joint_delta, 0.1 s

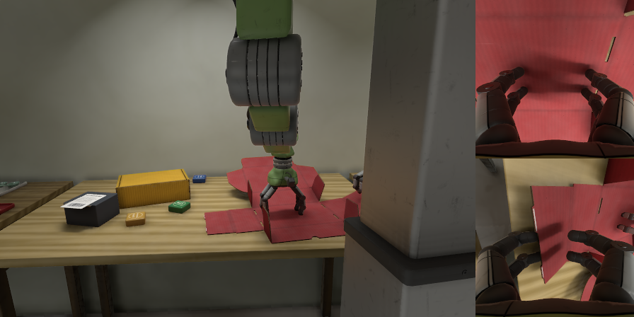R joints 23 -6 59 25 59 -109 -81, 477 -255 35, -1 44 -90, -1 90 44, 39, tips 18 -29 130, 18 26 130, -18 26 129, -18 -27 130. L joints -21 -6 52 37 31 -100 -39, 482 42 17, 1 0 -100, 2 100 0, 95, tips 18 55 146, 18 -56 146, -18 -55 146, -18 56 146. Torso joints 770. Base. Camera -373 316 402, 96 -15 -23, -16 -99 -3

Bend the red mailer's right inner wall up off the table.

R530536496453591449493502t500499501i500504501m500505501r500496501 L498507486493492512498499t500500500i500500501m500500500r500494501 B500500500
